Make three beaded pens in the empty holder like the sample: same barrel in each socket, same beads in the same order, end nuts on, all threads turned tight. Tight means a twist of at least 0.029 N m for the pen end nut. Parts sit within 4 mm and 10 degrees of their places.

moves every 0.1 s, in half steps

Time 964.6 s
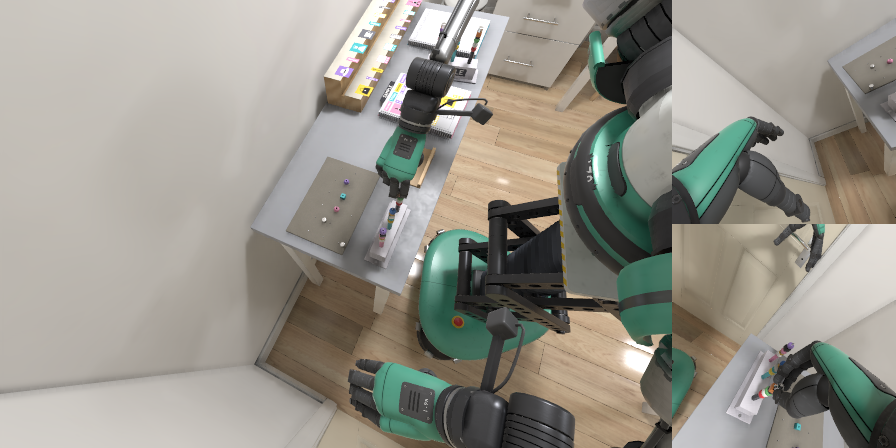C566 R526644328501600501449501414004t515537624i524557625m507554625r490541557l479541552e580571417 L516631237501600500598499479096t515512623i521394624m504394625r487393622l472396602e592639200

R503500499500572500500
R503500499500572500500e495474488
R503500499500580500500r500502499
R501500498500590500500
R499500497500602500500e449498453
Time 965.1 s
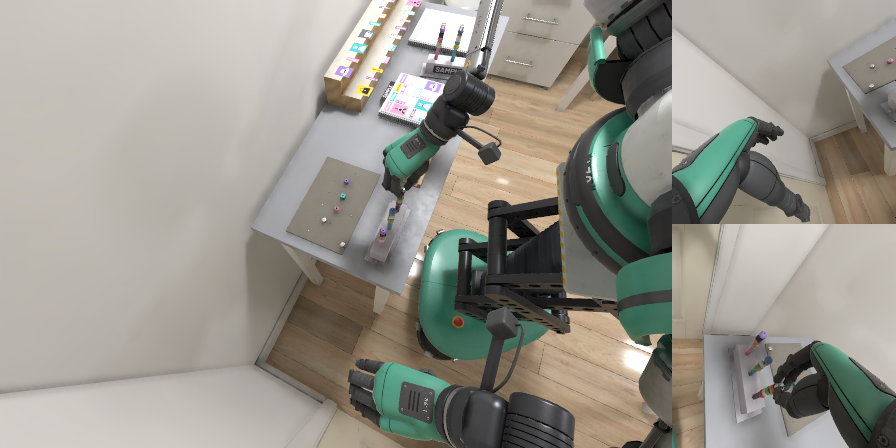C566 R526644328501600499405501468004t515537624i524557625m507554625r490543556l478542551e578566414 L515631237501600500598499479096t515512623i521394624m504394625r487393622l472396602e591639200

R501500498502610501500
R499500497502616501500
R499500497503618499500e425504402
R498500499503608499500
R500500500503588499500
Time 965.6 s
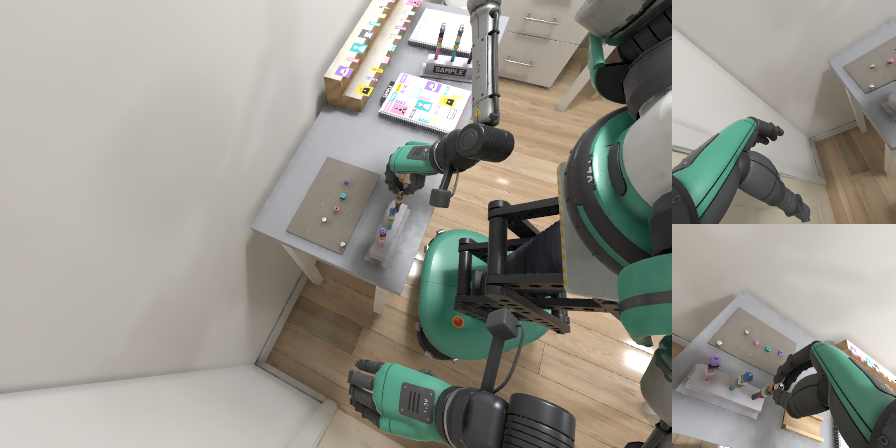C566 R526644328500600499419500559004t515537624i524557625m507554625r490543556l478542551e561566394 L515631237501600500598499479096t515512623i521394624m504394625r487393622l472396602e592639200

R501500498503558499500
R502500501501528498500e490502473
R502500501
hold
hold
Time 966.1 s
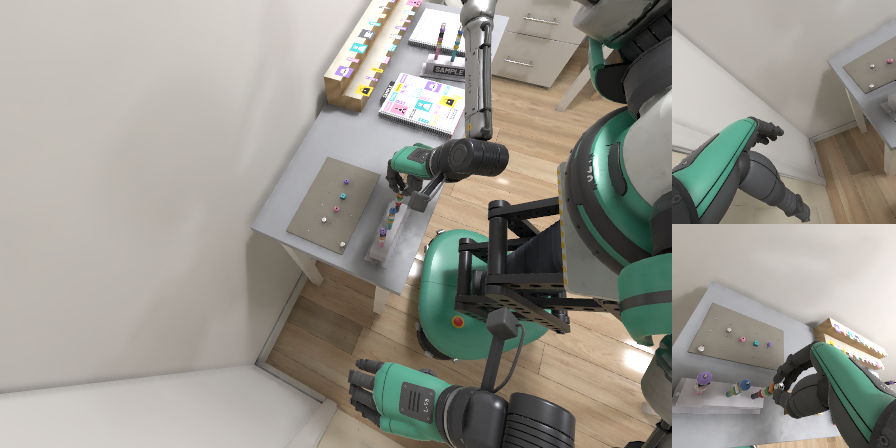C566 R526644328500600500432500573004t515537624i524557625m507554625r490543556l478542551e558567388 L516631237501600500598499479096t515512623i521394624m504394625r487393622l472396602e592639200

hold
R498500499500504500500t501504499i499497499m500498499
Rt500501500i500500501m500499500
R500498500500482500500t500499500i500501500m500501500
R500498500500452500500t500499500i500502500m500502500
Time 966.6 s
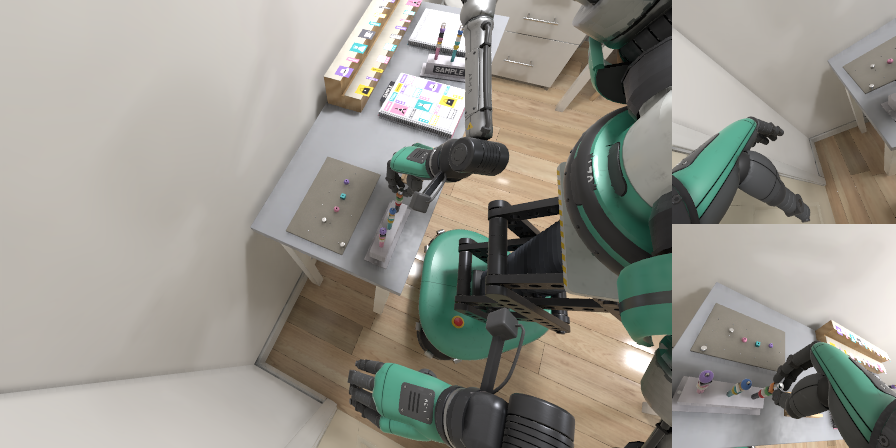C566 R526644328500600500427500568006t515535624i524558626m507555625r490543556l478542551e558567389 L515631237501600500598499479096t515512623i521394624m504394625r487393622l472396602e592639200

R502500501500418500500t500498500i500502499m500503500
R503500502499394502500t500497500i500503500m500503500e555490584
R503500502499384502500t500496500i500504500m500505500
R503498502499382502500t500498500i500503500m500505500e575500589
R502498501500388500500i500501500m500503500
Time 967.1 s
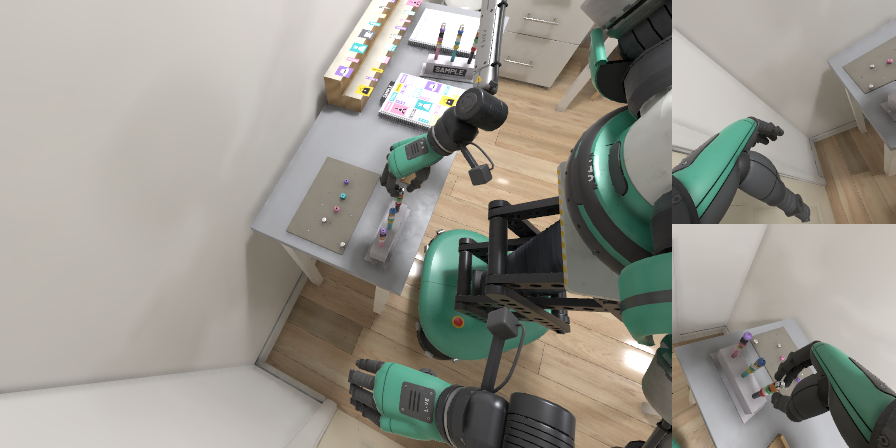C566 R526644328500600500402501482015t515532624i524563625m507561625r490543556l478542551e571566408 L516631237501600500598499479096t515512623i521394624m504394625r487393622l472396602e592639200

R502498501500396500500m500503500r500499502l500499501e556492547
R500498500497408501500r500498506l501497503e540480526
R497498501497422501500t500499500m500501500
R496498502497430501500
R497500501499432502500r500499503l500501504e500534512
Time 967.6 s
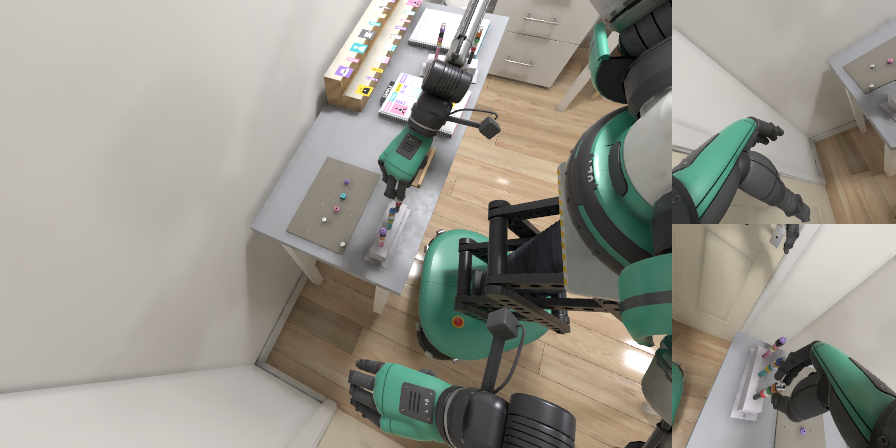C566 R526644328500600500439501420017t515531624i524562626m507563625r490541561l479539554e580563415 L516631237501600500598499479096t515512623i521394624m504394625r487393622l472396602e592639200

R496498500499430502500r500499503l500501503e493570519
R497500501500426500500r500499503l500500503e486594515
R499498502500420500500r500500502l500499502e478592501
R499500502500406500500r500500502l500500502
R498500499500390500500
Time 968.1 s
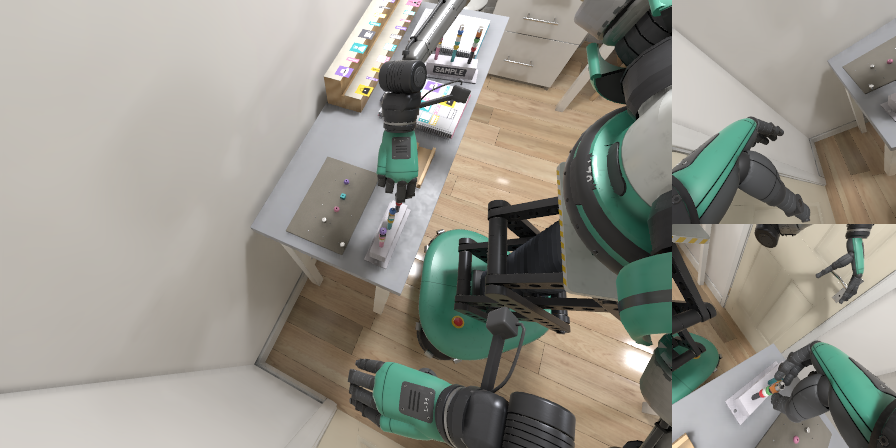C566 R526644329500600501507501400017t515531624i524562626m507563625r490540565l478539558e576583416 L516631237501600500598499479096t515512623i521394624m504394625r487393622l472396602e591639200

R499500497500382500500l501500502e432530434
R499500497499380502500
R497500498499380502500e434506415
R498500499502380501500t500502500i500497500m500498500
R498500499503382502500t500504500i500494500m500495500e447492406
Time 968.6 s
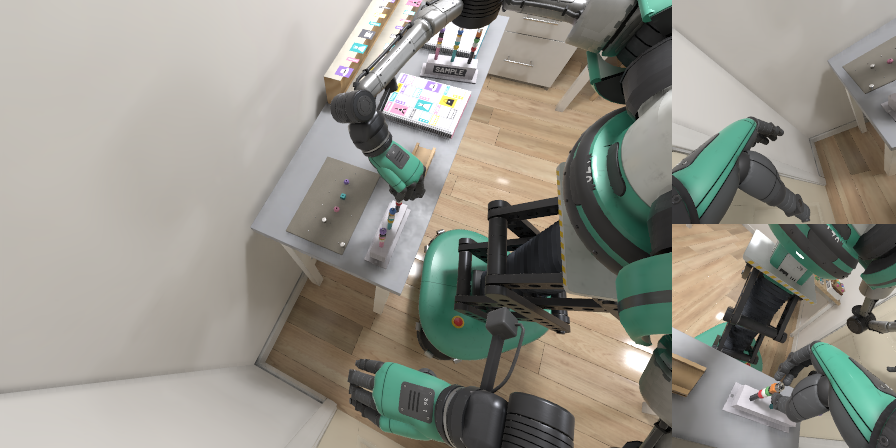C566 R525644328500600499590499456015t515532624i524561626m507562625r490540566l479539560e559588397 L515631237501600500598499479096t515512623i521394624m504394625r487393622l472396602e591639200

R498500499503384502500t500504500
R498500499503402502500t500504500i500494500m500495500e469474426
R498500499503424502500t500504500i500494500m500495500e482466448
R499500502503458502500t500499500i500494499m500495500
R499500502502488501500t500503499i499498499m499499499l500500499
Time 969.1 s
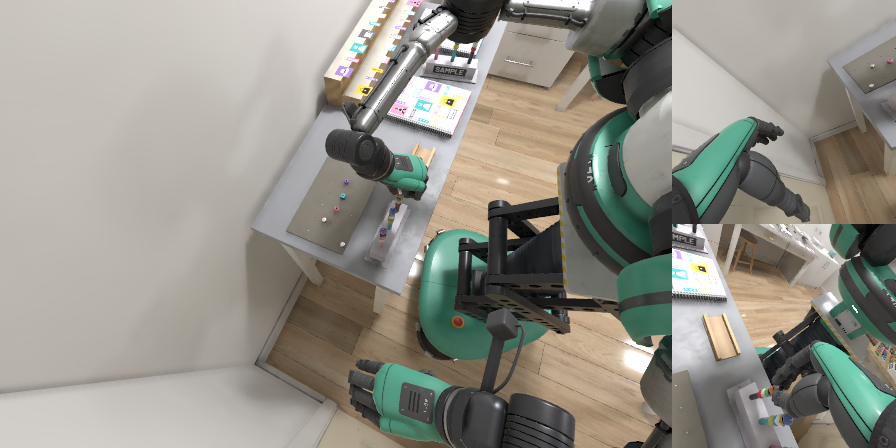C566 R525644328501600499598500519006t516534625i525553626m507555626r490540566l479539560e553583382 L516631237501600500598499479096t515512623i521394624m504394625r487393622l472396602e592639200

R499500502502522501500t500508497i498498498m499499498r500500498l500500498
R499500502502552501500t501513496i498498498m499498498r500500497l500500497e510502529
R501500503500582500500t501510497l501500497
R502500501500604500500i499495499m500496499r500500497
R503500502498616499500i499494498m500495498r500500497l501501497
